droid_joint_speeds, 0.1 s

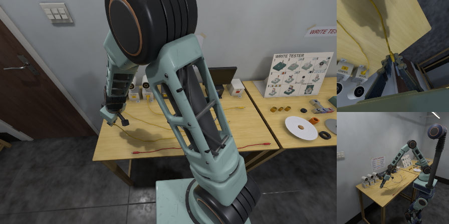R joints -37 32 6 115 28 10 -43, 419 396 144, 22 37 -90, -85 53 1, 11. Torso joints 409. Base. Camera -5 129 739, 62 -4 -79, -7 -100 0

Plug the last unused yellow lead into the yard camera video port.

[-0.54, 0.30, -0.92, -0.42, 0.15, 0.13, 0.86, 1.00, 0.000, 0.000, 0.000, 0.00]
